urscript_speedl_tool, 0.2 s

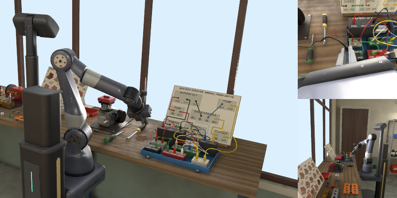R 15 503 1405, 33 74 59, 94 -20 -27, 11. Base. Camera 674, 2 26 96, 100 -7 0

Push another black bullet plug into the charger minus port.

speedl(in_tool([-0.180, 0.070, 0.146, -0.07, 0.22, 0.74]), a=5)
rq_move(254)
set_base([0.000, 0.000, 0.00])
